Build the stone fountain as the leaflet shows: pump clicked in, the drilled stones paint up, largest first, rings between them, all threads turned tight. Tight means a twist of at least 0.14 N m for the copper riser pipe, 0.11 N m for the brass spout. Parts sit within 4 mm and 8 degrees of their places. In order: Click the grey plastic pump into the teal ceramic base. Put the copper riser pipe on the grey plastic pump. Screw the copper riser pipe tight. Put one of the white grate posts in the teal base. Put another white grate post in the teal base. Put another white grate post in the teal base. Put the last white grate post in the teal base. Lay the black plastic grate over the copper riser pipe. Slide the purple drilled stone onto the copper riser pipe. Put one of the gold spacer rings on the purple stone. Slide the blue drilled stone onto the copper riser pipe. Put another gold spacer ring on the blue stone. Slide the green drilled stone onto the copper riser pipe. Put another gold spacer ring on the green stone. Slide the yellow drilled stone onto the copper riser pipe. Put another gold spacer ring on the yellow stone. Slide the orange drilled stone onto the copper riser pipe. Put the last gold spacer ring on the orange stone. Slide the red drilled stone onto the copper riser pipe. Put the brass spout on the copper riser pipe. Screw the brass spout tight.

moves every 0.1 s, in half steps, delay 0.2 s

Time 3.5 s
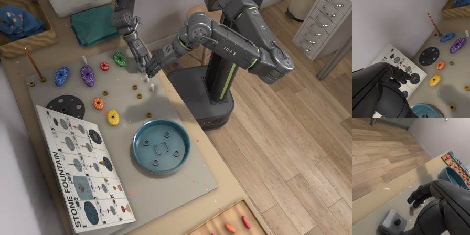C562 R480746452500600500570500429052t513507605i520571605m505572605r492534555l482533551e472689539 L502684393500600500597500524081t513510603i518411604m503410605r489410602l476412586e593672392

hold
R502500502
R499510504
R497522504500498502500
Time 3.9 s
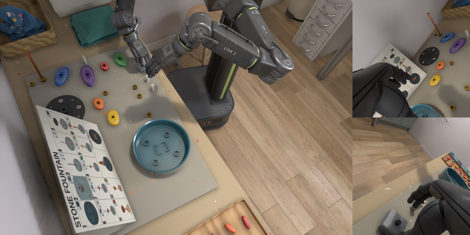C562 R480746452500600500571500430052t513507605i520571605m505572605r492534555l482533551e472689538 L503684393500600500597500524081t513510603i518411604m503410605r489410602l476412586e593672392

R497534504
R498542502t500502500i500497500m500497500
R500542502t500504500i500495500m500495500
R502538502t500504500i500495500m500495500
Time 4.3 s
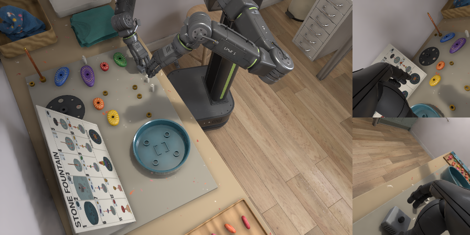C562 R479751452500600500572500430051t513507605i520571605m505571605r492534555l482533551e474692538 L503684393500600500597500524081t513510603i518411604m503410605r489410602l476412586e593672392

R504526503t500504500i500495500m500495500
Rt500504500i500495500m500495500
Rt500504500i500495500m500495500
Rt500504500i500495500m500495500
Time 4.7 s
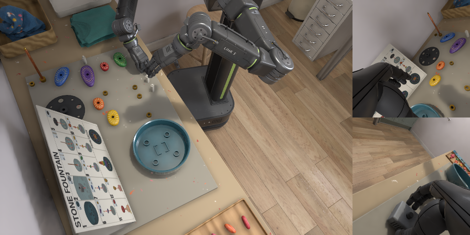C562 R479756452500600500572500430040t513512605i520564605m505565605r492534555l482533551e475695537 L503684393500600500597500524081t513510603i518411604m503410605r489410602l476412586e593672392

Rt500504500i500499500m500495500
Rt500501500i500501500m500497500
Rt501512498i499494499m500495498r500500499l501500499
Rt502524493i499487497m500489495r500500497l501500498
Rt503533488i499483495m499485493
Rt502531489m499485494l501500498
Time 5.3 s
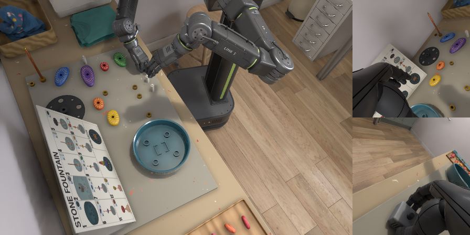C562 R479756452500600500572500430032t513516605i520561605m505560605r492534555l482533550e475695537 L503684393500600500597500524081t513510603i518411604m503410605r489410602l476412586e593672392

Rt502532488i498483495m499483494r500500498l501500498
Rr500500498
Rt503532488r500500498l500500498
hold
R501496504r500500498l500500498
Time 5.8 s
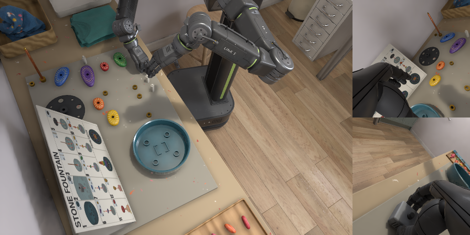C562 R479756452500600500572500430030t513517604i520560605m505560605r492534551l483533547e475695537 L503684393500600500597500524081t513510603i518411604m503410605r489410602l476412586e593672392

hold
hold
Rr500501498l500501498
hold
hold
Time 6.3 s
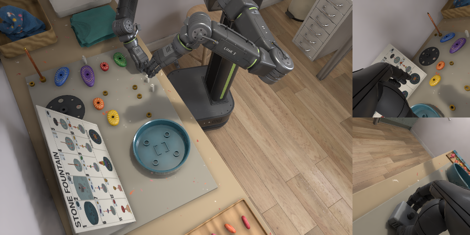C562 R479756452500600500572500430030t513517604i520560605m505560605r492534548l482534544e475695537 L503684393500600500597500524081t513510603i518411604m503410605r489410602l476412586e593672392

R502478502500502500500
R499456506500506500500e484472510
R488428516500518500500r500501499l500501500e469454534
R473408531500534500500
R455402546500550500500
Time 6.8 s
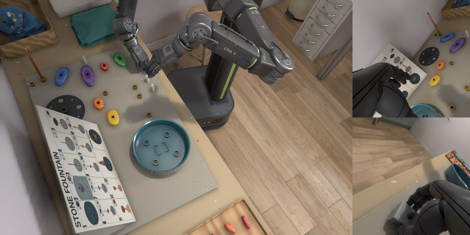C562 R479752452500600500570500429030t513517604i520560605m505560605r492535548l482534543e473691539 L502684393500600500597500524081t513510603i518411604m503410605r489410602l476412586e593671392

R441404558500560500500
R430414569498566498500
R424426576498568498500e473436603
R427440574498564498500
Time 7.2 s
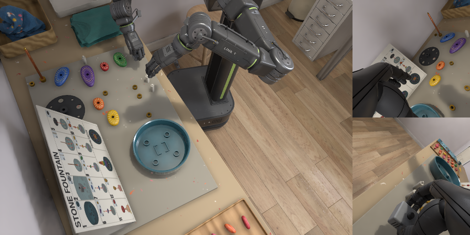C562 R471737459499600501549501413030t513517604i520560605m505560605r492535547l482535543e466681553 L502684393500600500597500524081t513510603i518411604m503410605r489410602l476412586e593672392

R434452569500556500500
R443458559500542500500
R455460546500530500500
R471470530
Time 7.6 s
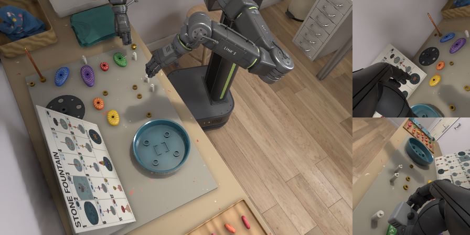C562 R459727471499600500514500401030t513517604i520560605m505560605r492535547l482535543e463673567 L503684393500600500597500524081t513510603i518411604m503410605r489410602l476412586e593672392

R486482516
hold
R499496504
hold
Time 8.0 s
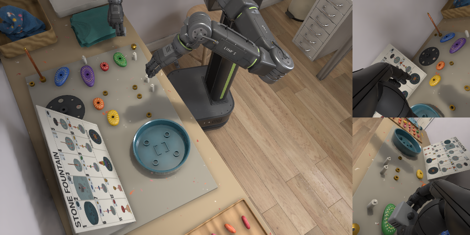C562 R455724475500600500507500400030t513517604i520560605m505560605r492535547l482535543e463671571 L503684393500600500597500524081t513510603i518411604m503410605r489410602l476412586e593672392

hold
hold
B502503506
B504508517
B507514529
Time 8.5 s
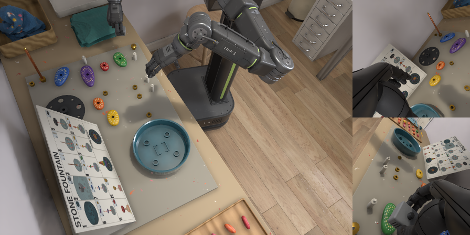C562 R455724474500600500507500400030t513517604i520560605m505560605r492535547l482535543e463671570 L503683393500600500597500524081t513510603i518411604m503410605r489410602l476412586e593672392

B510519540
B513525550
B514529559
B516533566
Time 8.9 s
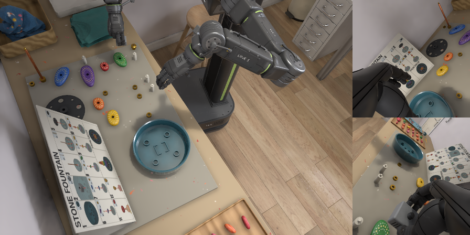C562 R459724453500600500519500402030t513517604i520560605m505560605r492535547l482535543e456671549 L516684377500600500594500535081t513510603i518411604m503410605r489410602l476412586e606672387

B517536572
L504498503 B518538576
B518538578
B518538578
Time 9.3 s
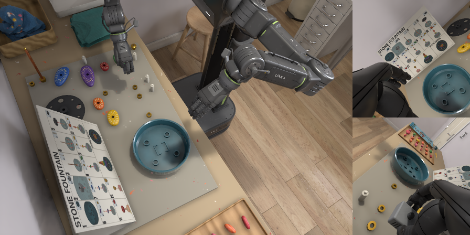C562 R475724409500600500541500409030t513517604i520560605m505560605r492535547l482535543e449671508 L548684349500600500583500556081t513510603i518411604m503410605r489410602l476412586e630672381

B517538577
B517536573
B516533567
B514529559
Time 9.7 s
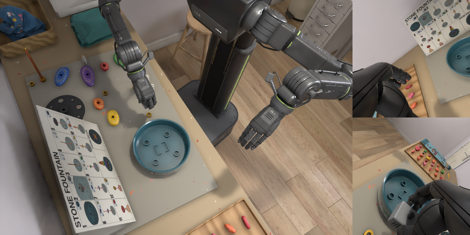C562 R499724374500600500561500421030t513517604i520560605m505560605r492535547l482535543e452671463 L584684332500600500568500573081t513510603i518411604m503410605r489410602l476412586e657672381

B512525551
B510520541
B508514529
B505508517
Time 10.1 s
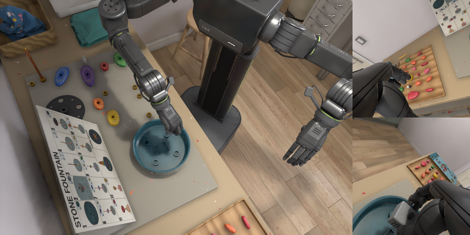C562 R518724354500600500571500430030t513517604i520560605m505560605r492535547l482535543e460671434 L609684325500600500557500582081t513510603i518411604m503410605r489410602l476412586e675672384

hold
hold
hold
hold
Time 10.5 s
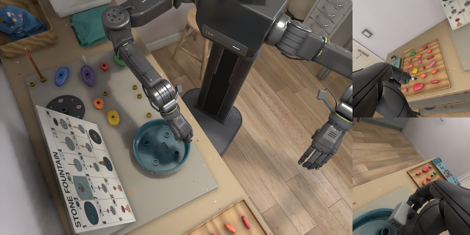C562 R521724352500600500573500431030t513517604i520560605m505560605r492535547l482535543e462671428 L611684324500600500555500583081t513510603i518411604m503410605r489410602l476412586e678672385

hold
hold
hold
hold
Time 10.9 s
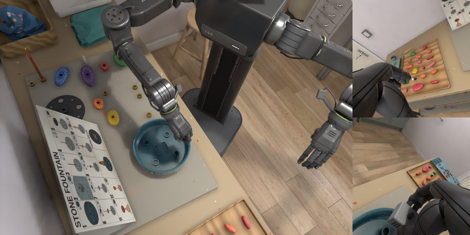C562 R521724352500600500573500431030t513517604i520560605m505560605r492535547l482535543e462671428 L612684324500600500555500583081t513510603i518411604m503410605r489410602l476412586e678672385

R487514506500504500500
R475534505500510500500
R451564503500526500500
R431586500500540500500
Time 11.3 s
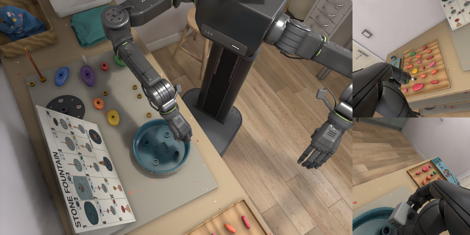C562 R519727352500600500571500429030t513517604i520560605m505560605r492535547l482535543e461672429 L611684324500600500555500583081t513510603i518411604m503410605r489410602l476412586e678672385

R421592501500548500500
R427588502500548500500
R445580502498538500500
R467568501498526500500e501530510
